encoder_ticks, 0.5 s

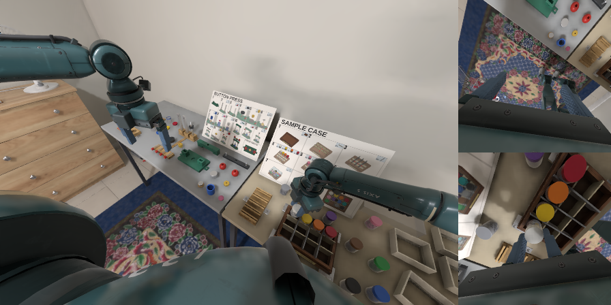R joints 71 35 -97 94 -107 74 -53, 448 -145 864, -1 0 -100, -91 -42 1, 34. L joints -26 114 32 117 111 -83 38, 373 338 1128, 0 0 -100, 0 -100 0, 110. Torso joints 472. Base. Head 16 43. Camera 109 23 1406, 71 20 -68, 28 -96 0
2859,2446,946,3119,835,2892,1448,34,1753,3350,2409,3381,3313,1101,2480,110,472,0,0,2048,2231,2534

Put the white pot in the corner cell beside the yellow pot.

2831,2433,935,3086,814,2861,1440,0,1754,3350,2409,3381,3313,1101,2480,110,472,0,0,2048,2231,2534
